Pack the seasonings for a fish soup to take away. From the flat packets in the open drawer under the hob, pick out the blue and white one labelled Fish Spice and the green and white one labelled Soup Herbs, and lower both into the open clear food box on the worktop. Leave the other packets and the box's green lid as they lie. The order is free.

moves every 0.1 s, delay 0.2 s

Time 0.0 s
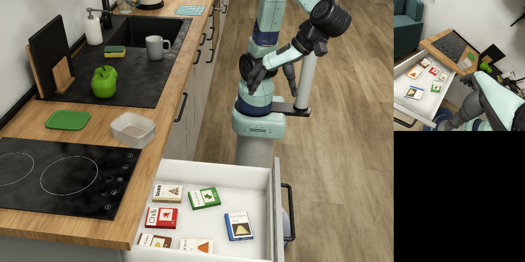C537 R554635472500600500401500514096t515488623i521606624m504606625r487607622l472604602e568577566

hold
Rt500499499i500502499
Rt500492497i500509496m500505498r500503499
Rt499485492i500515491m500514492r500509495l499505497
Rt501480487i500521485m500516489r500515490l499511492
Rt500485488i500515488m500514488r500516488l498517485
Rt500491492i500510491m500509492l499513488
Rm500508494r500508493
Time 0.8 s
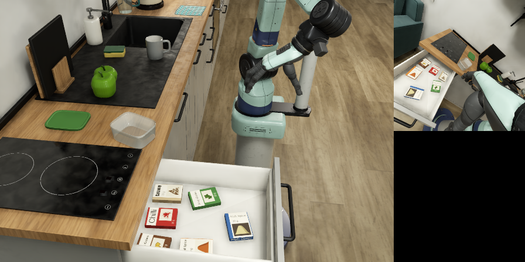C537 R554635472500600500401500514096t515471614i521623613m504621616r487619614l471612597e568577566

Rt500498497r500506495l499504495
Rt500500499i500499501m500501500r500502499l500501498
R498505497500499500500t500508508i500488510m500488510r500489509l502489511
R495512492500498500500t500512510i500488510l502488511
R492523487500493500500t500511508i500487509m500487509r500487509l501490509
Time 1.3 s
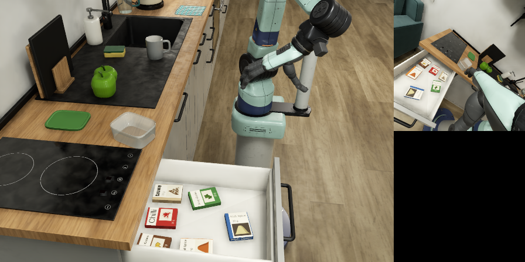C537 R554635472500600500401500514096t515464607i521628608m504629610r487629606l470621588e568577566

R491533484500487500500t500508504m500494503r500495504
R491539485499481500500t500505503i500494504m500494504r500496503
R491541486499477499500t500504502i500496503m500496503r500496503
R491541487499475499500t500504502r500496502
R492541487499474499500t500501500i500496502m500497501
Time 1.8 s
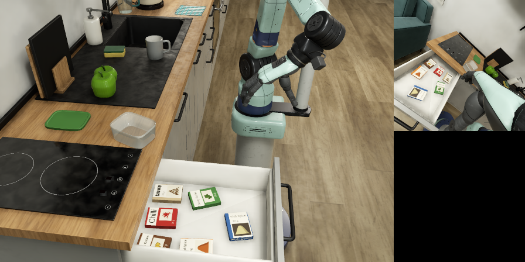C537 R551646467500600500400500500096t515479619i521613621m504613622r487615617l472608599e568578564

R493541488499474499500t500508502i500492502m500495501
R493541488499474500500t500501501i500500499m500500499
R493542489499475500500m500502499
R493542489498475499500
R493542489498474499500i500502500
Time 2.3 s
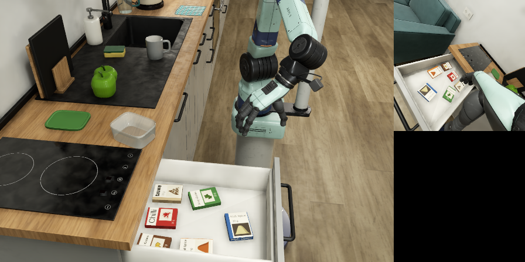C537 R547663462501600500406501465096t515485621i521607622m504609623r487611619l472609599e567578564

R493542488498474499500
R493542488499474499500
R493542489499474499500
R493542489499474500500
R493541489498475500500
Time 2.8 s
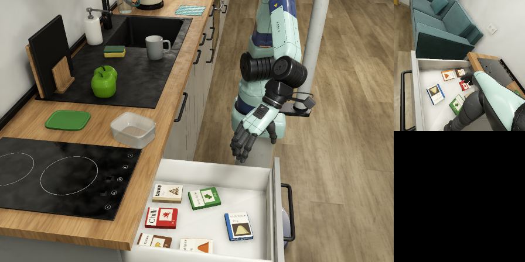C537 R545679457503600500424502435096t515483621i521611622m504611622r487611619l472609599e565578559

R493542489499475499500
R492542489499475499500
R492542488499474499500
R492542488498474499500
R492542488499474499500
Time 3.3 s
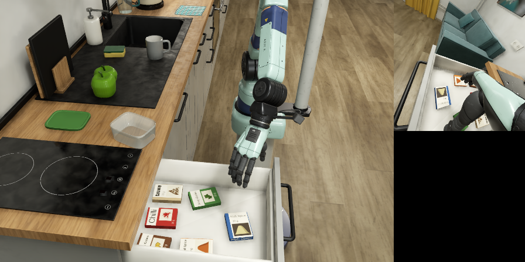C537 R542694454504600500448502415096t515483621i521610622m504611622r487611619l472609599e562581551

R492542489499474499500
R493542488499475499500
R493541488498475499500
R493542488498476499500
R492544487498478499500
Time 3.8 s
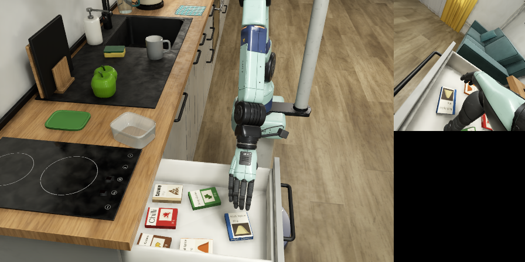C537 R539713449504600501485502401096t515483621i521610622m504611622r487611619l472609599e538590537

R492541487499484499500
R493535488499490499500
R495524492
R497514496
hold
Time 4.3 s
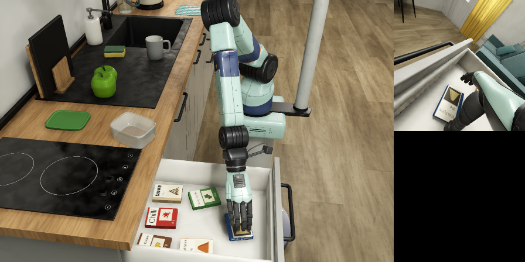C537 R537728444505600501509501400096t515483621i521610622m504611622r487611619l472609599e518602531

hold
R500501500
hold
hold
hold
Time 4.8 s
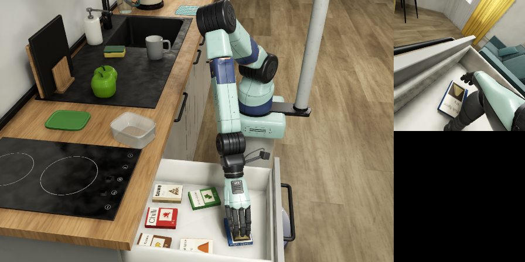C537 R536731443505600501510500401096t515483621i521610622m504611622r487611619l472609599e516605528

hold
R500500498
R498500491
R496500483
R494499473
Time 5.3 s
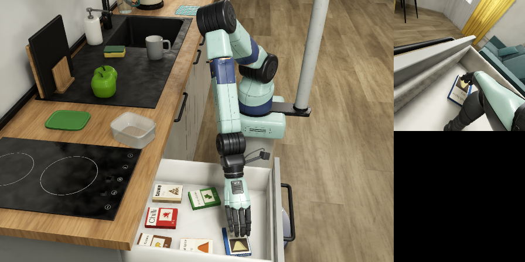C537 R536732443505600501510500401096t515483621i521610622m504611622r487611619l472609599e516606528

R493499466500501500500
R494499468
R494499474
R497499484
R498500491
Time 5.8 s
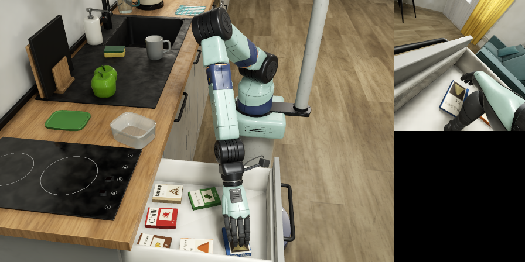C537 R534731432505600501509500400096t515483621i521610622m504611622r487611619l472609599e512612524

hold
hold
hold
R500506498
R500511497
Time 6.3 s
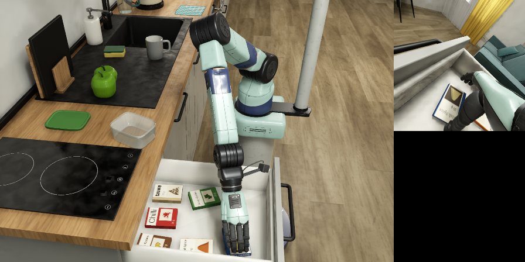C537 R533731429505600501509500400096t515483621i521610622m504611622r487611619l472609599e512613523

R500518497
R500520498
R500520499
R499518499
R500514500
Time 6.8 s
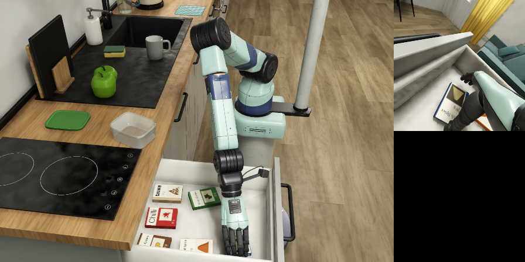C537 R533737428505600501509500400096t515483621i521610622m504611622r487611619l472609599e512617520

R500510500
R500506500
hold
hold
hold
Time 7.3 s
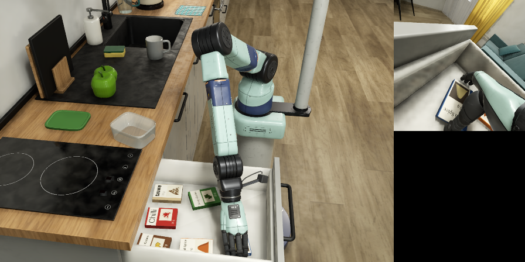C537 R533741428505600501509500400096t515483621i521610622m504611622r487611619l472609599e513619518

Rt500505502i500493503m500495503r500495503l500493504
Rt500512504i500487504m500489503r500489503l500489507
Rt500512503i500488503m500488502r500488502
Rt500509502i500493501m500494501r500495500
Rt500497499i500498500m500501500r500501500l501498501
Rt500504501i500496501m500499500r500499500
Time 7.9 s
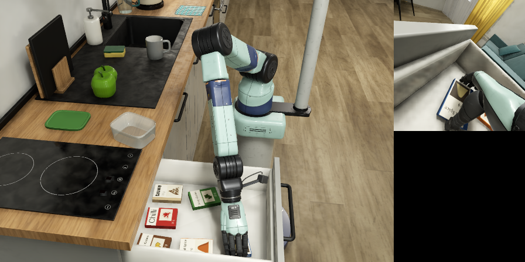C537 R533741428505600501509500400096t515489623i521601625m504601625r487601622l472598606e513619517

Rt500511502i500493502m500497500
Rt500516503i500491502m500495500
Rr500498500
Rt500519504i500485501m500490500r500497501l500495502
Rm500491500
Ri499487501
Ri499489501m500494500r500499500
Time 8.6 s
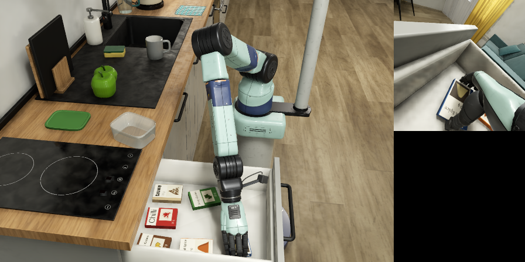C537 R533741428505600501509500400095t515490623i521599625m504600625r487600622l473595607e513619517

hold
hold
R500490501
R498477502500501500500
R493459506499505501500
R486448511499509501500
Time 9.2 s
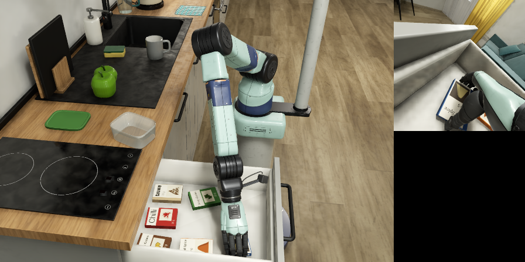C537 R533740428505600501509500400094t515489623i521598625m504599625r487599622l473592608e513617519

R482447517498515503500
R478453521498520503500
R477459522498524504500
R474462523497526504500
R473464524497526505500
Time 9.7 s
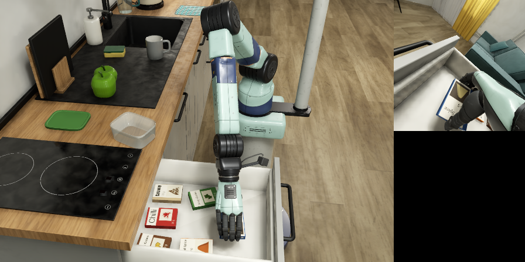C537 R528723433503600499496499400094t515489623i521598625m504599625r487599622l473592608e522603527

R472465525497526505500
R470467526497526505500
R470468526497527505500
R469470527497527505500
R469471527498526505500
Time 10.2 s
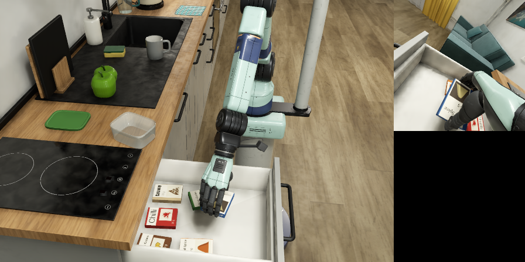C537 R516708443495600495458493409094t515489623i521598625m504599625r487599622l473592608e555589533

R468473528498526505500
R468474528498526505500
R468475528497526505500t499519504i500488502
R467476529498526505500e534506500
R467477529498526505500e529507498
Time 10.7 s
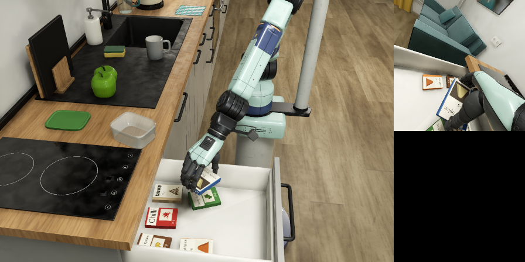C537 R503697454487599494429487430094t515489623i521598625m504599625r487599622l473592608e575588535

R466478529498526505500e525508495
R466479529498526505500e522510492
R466480529498526505500e519511490
R466481529498526505500
R466481529498526505500
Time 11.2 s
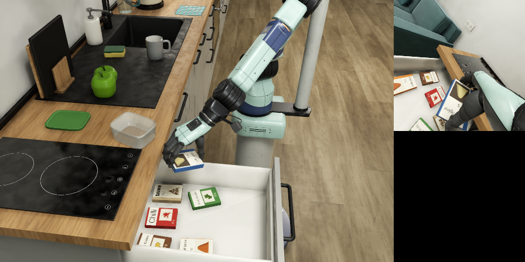C537 R489688466480598496411480460094t514489623i521598625m504599625r487599622l473592608e584591534

R465482530498526505500
R465482530498526505500
R465484530497526505500
R465484531497526505500
R464485530497526504500
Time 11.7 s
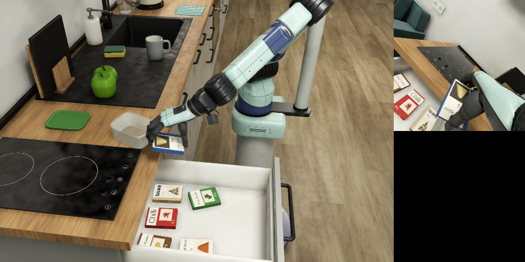C537 R475681478473596502404473495094t514489623i521598625m504599625r487599622l473592608e587596528

R464486531498526504500
R463487531498526504500
R463488532498526505500
R460490534498523504500
R459492535498520504500
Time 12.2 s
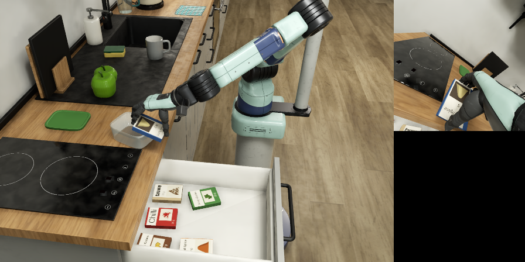C537 R461675490470595508410468530094t514489623i521598625m504599625r487599622l473592608e583603518

R464496531499513502500t501519504m500493501
R472499524
R483501515
R491501508
hold
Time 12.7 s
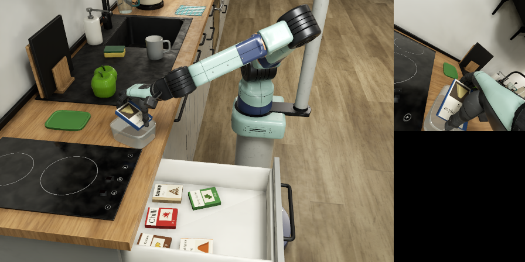C537 R448673502468594513419466549094t515489623i521598625m504599625r487599622l473592608e575606513

hold
hold
R498508502501500500500
R497517504
R497526505502500499500
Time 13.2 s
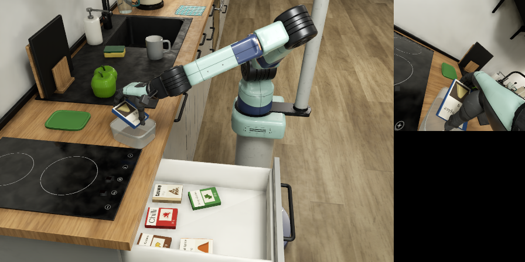C537 R445674504468594513420466549094t515489623i521598625m504599625r487599622l473592608e573606512

R498529503
R499529501
R500526501
R500522500
R500517500
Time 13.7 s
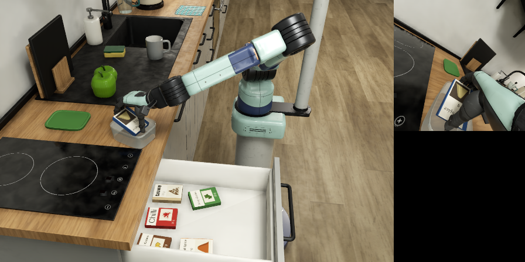C537 R444683505469594515419466548094t515489623i521598625m504599625r487599622l473592608e571610509

hold
R500505500
hold
hold
hold
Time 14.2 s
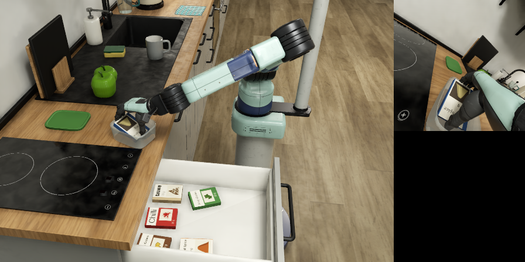C537 R444689505469594515419466548094t515489623i521598625m504599625r487599622l473592608e571613506

Rt500514503i500491501m500495500
Rt500505501i500497500m500498500r500499500
Rt500499500i500501500m500501500r500501500l500501500
Rt500498499i500503500m500503500r500503500l500503499
Rt500496498i500502501m500505500r500506500l500505498
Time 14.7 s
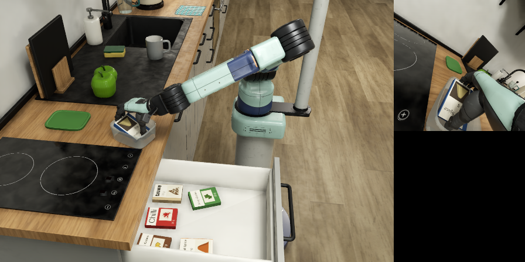C537 R444689505469594515419466548096t515487623i521599625m504599625r487599622l472592608e571613506

Rt500496498i500508499m500508500r500507499l500511495
Rt500499499m500506499l500508496
Rt500502501i500504499r500503499l500506497
Rt502501501m500505499l499505497
Rt502501501m500505499
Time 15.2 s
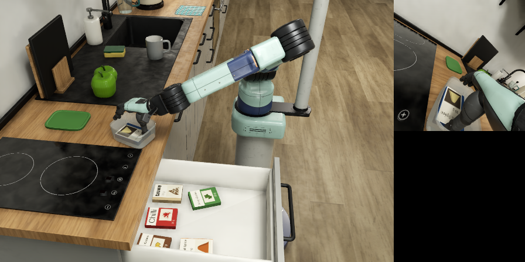C537 R444689505469594515419466548096t515486622i521608623m504605625r487607621l472603603e571613506

Rt500501501m500501500l500502499
hold
hold
Rm500499500
hold
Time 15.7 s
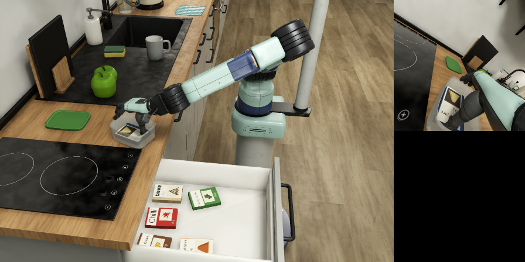C537 R444689505469594515419466548096t516487623i521608624m504608625r487608621l472606601e571613506

R500494500t500496498i500503498m500503498r500503498l500503498
R500483500i500503498
R503468498500499500500r500503499
R508454495i500503498
R521456487500496498500
R537469478499492496500i500504498
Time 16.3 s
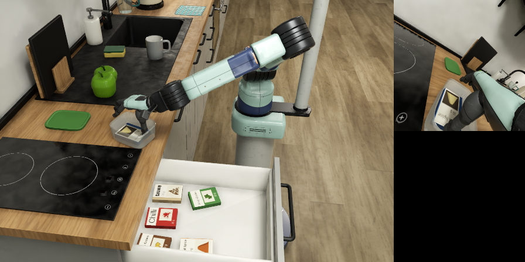C537 R445683505469594515419466548096t516483621i521607624m504611623r487611619l472608600e572609509

R552488469499488494500
R560504465499485493500
R562515463498483492500
R561523464498482492500
R560529465498481491500
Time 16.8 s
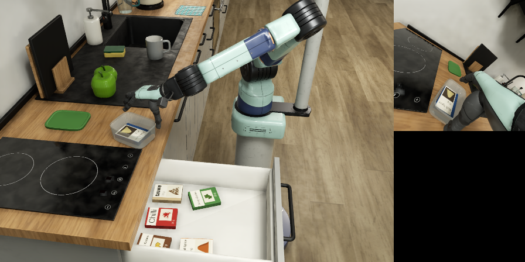C537 R459674496472596511413470539096t516483621i521606624m504611623r487612619l472608600e582601519

R558534467498481491500
R556538468498481491500
R553543470498482491500
R550549473498482491500
R546554476498482491500
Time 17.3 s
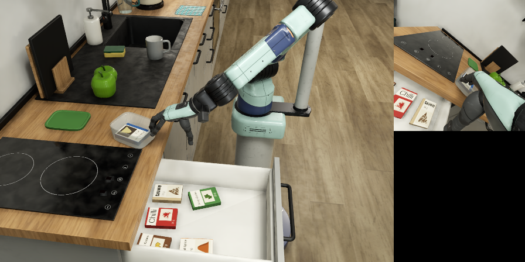C537 R485687481483599502402483513096t516483621i521606624m504611623r487612619l472608600e591596529

R541559480498481491500
R535564485498481491500
R527566490498483492500
R520567495498485493500
R512560499499489495500
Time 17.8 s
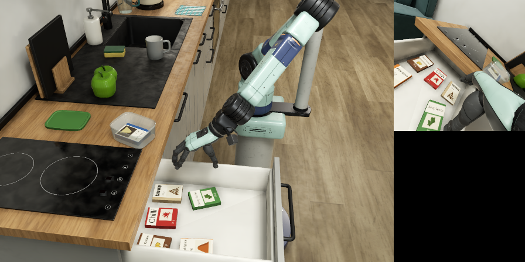C537 R501707472494600497401493491096t516483621i521606624m504611623r487612619l472608600e590598527

R507548501499493497500
R503533502
R501518502
R500509501
hold
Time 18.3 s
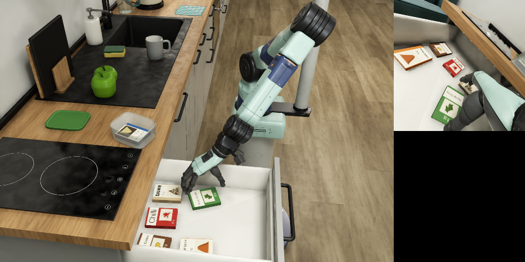C537 R507729471501600495403500476096t516483621i521606624m504611623r487612619l472608600e587606516

hold
hold
hold
R500506500
R500512500
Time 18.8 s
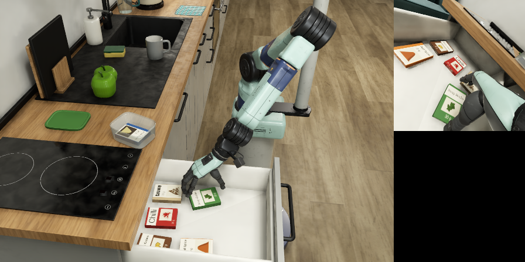C537 R507731472501600495403500476096t516483621i521606624m504611623r487612619l472608600e587607515

R500518501
R500521501
R500521501
R501519500
R500515500
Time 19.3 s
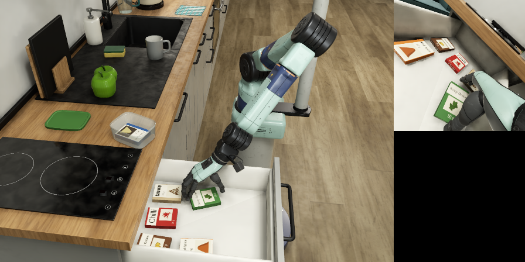C537 R507738472501600495403500476096t516483621i521606624m504611623r487612619l472608600e587612510

R500511500
hold
hold
R500501500
hold
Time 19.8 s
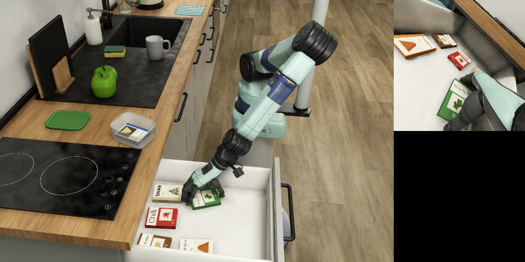C537 R507742472501600495403500476096t516483621i521606624m504611623r487612619l472608600e587616508

hold
Rt499513504i500494502m500488503r500487502l500489507
hold
Ri500495501m500490502
Rt500496499i500501500m500495500
Rt500501500i500499500m501500500
Rt500510502i500498501m501500500r500498501
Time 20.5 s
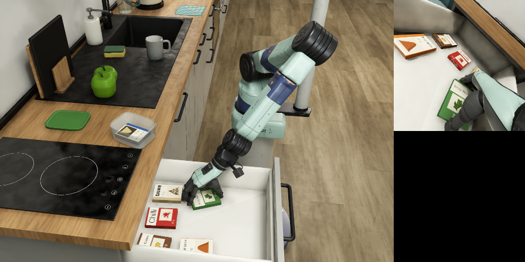C537 R507742472501600495403500476096t515488623i521602625m504600625r487600621l472598606e587616508

Rt500518504i500495501m500499500r500497501
Rm500496500
Rt500520504i500490501m500489500l500497502
Rt500519504i500489501l500496502
hold
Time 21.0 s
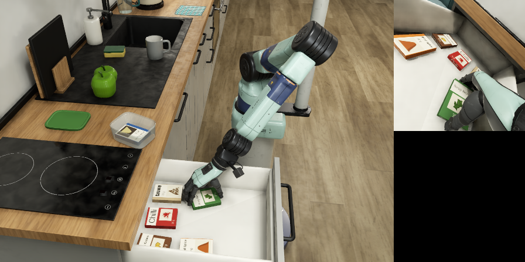C537 R507742472501600495403500476096t515489623i521601626m504600625r487600621l472597606e587616508

Ri500492501m500491500
Ri500493501
hold
R500499500
R500489500
R500476500
R500457498500502501500
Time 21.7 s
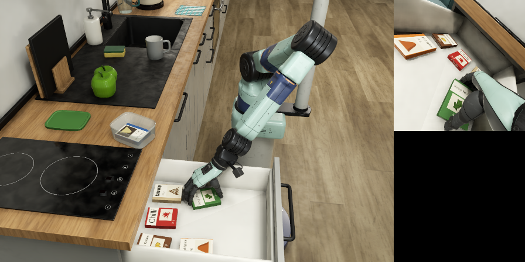C537 R507742472501600495403500476095t515489623i521599625m504599625r487599622l472593608e587616508

R499442497500505502500t498519504r501497500
R496432498501510504500e513466540
R492427500501514505500
R487426503501517506500
R482427506501517507500
